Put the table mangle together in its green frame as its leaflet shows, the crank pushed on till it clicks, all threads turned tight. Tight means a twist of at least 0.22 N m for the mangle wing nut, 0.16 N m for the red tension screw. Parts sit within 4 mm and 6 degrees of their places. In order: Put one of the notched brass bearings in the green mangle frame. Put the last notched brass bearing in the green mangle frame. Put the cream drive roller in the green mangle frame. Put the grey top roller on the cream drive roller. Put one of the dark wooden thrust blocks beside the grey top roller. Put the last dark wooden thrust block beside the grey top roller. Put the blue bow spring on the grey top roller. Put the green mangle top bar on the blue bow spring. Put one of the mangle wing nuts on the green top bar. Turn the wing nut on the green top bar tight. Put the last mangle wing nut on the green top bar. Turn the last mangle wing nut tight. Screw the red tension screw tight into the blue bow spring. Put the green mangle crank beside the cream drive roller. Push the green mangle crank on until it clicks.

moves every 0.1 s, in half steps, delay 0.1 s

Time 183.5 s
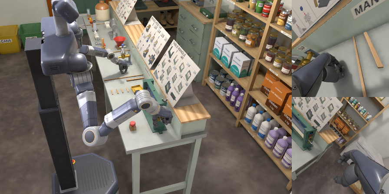C537 R528726495501600500584499554040t515520624i523574625m506575625r490540566l479539559e450724469 L461803733500600500425500434001t515458624i514428624m506456574r490460566l479461559e377721683

Li501510498m500500497r500500497
Li501510498m500500497r500500497l501499498
Lm500500497l500500498
Lm500500497r500500497l500500498
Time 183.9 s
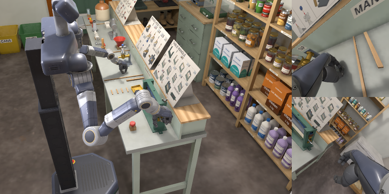C537 R528726495501600500584499554040t515520624i523574625m506575625r490540566l479539559e450724469 L461803734500600500425500434000t515455623i515430624m506456570r490460562l479461556e377721683

Li502511499m500500497r500500497l500500498
hold
Lm500500497r500499498l500499498
L499488498
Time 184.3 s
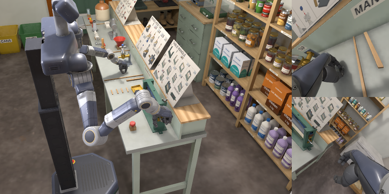C537 R528726495501600500584499554040t515520624i523574625m506575625r490540566l479539559e450724469 L461803734500600500425500434000t515455623i515431625m506456566r491460559l479460553e377721683

L499464496
L505438483500502500500t502490496i501512497m500499498r499499499l500499499
L514422461500504500500e475476507
L523416439500508500500e477476508
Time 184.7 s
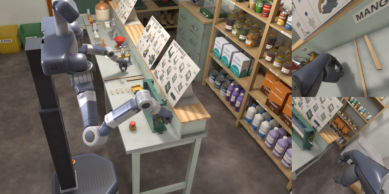C537 R528726495500600500584500554040t515520624i523574625m506575625r490540566l479539559e450724469 L461796732500600500424500435000t515455623i515431625m506456564r490459557l479459552e374719683

L529416424498510501500t503489496r500499499l500499499e483480506
L534418414498510501500e494484506
L537422411500510500500e503486509
L537428406500510500500e513490512
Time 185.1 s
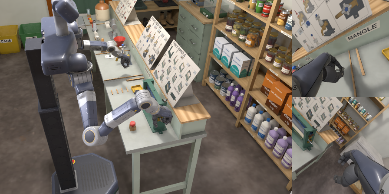C537 R528726495501600500584499554040t515520624i523574625m506575625r490540566l479539559e450724469 L468777716500600500420500440000t515455623i515431625m506455562r490458556l478458551e370714684

L538434404498510501500e524492515
L539440399498510501500e536494517
L540444397498510501500e547494520
L540448397500512500500e560496519
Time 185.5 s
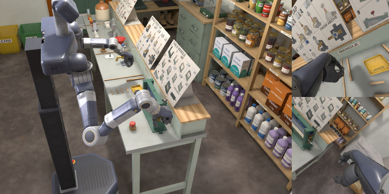C537 R528726495501600500584499554040t515520624i523574625m506575625r490540566l479539559e450724469 L476763695500600500416500446000t515455623i515431625m506455562r490458556l478458551e375713687

L542452396500512500500e572496517
L541458393498510501500e584496515
L543460392498510501500e594496509
L543464392500512500500e603496502
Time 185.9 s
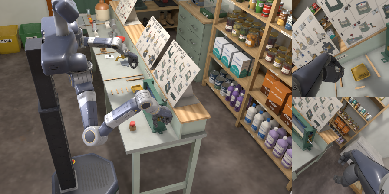C537 R528726495501600500584499554040t515520624i523574625m506575625r490540566l479539559e450724469 L486752672500600500412500453000t515455623i515431625m506455562r490458556l478458551e390712691

L544470389500512500500e608494494
L544474389499512498500e614492481
L542476390499512498500e612490474
L538482398500512500500e603490466
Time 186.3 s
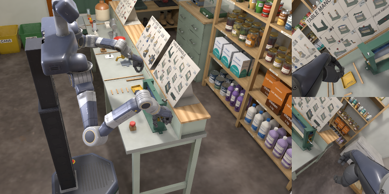C537 R529726495501600500584499554040t515520624i523574625m506575625r490540566l479539559e450724469 L496745648500600500408500461000t515455623i515431625m506455562r490458556l478458551e414711690

L532488410498510501500e585492464
L525492432497508499500
L516494454499506498500
L508496474499504498500
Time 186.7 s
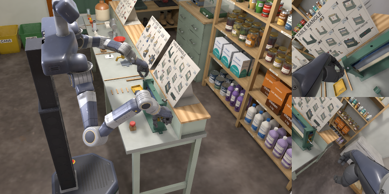C537 R529726495500600500584499554040t515520624i523574625m506575625r490540566l479539559e450724469 L504743628500600499405499468000t515455623i515431625m506455562r490458556l478458551e433709682

L501498491t502490497i502512497r500499499
hold
hold
L498500501t502488496
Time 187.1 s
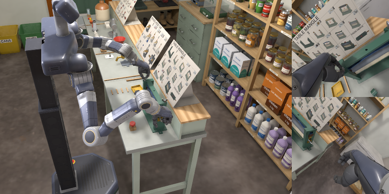C537 R528726495501600500584499554040t515520624i523574625m506575625r490540566l479539559e450724469 L505742624500600499405500469000t516456624i515432625m506455562r490457556l478458550e436709680

L498500501
L497504503
L498506505
L497506503
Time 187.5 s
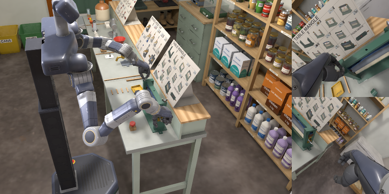C537 R529726495500600500584499554040t515520624i523574625m506575625r490540566l479539559e450724469 L505743624500600499405500469000t516456624i515432625m506455562r490457555l478458550e435709680

L497508503
L499508503
L498506501
hold
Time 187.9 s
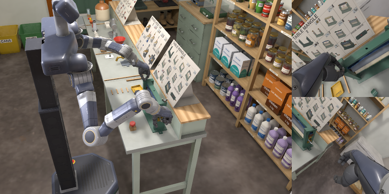C537 R528726495501600500584499554040t515520624i523574625m506575625r490540566l479539559e450724469 L505744625500600499405500469000t516456624i515432625m506455562r490457555l478458550e435710680

hold
Lt502491496i501509498
Lt500497499i500503499
Lt500501500i500499500
Lt500502500i500498500
Lt500503500i500497500
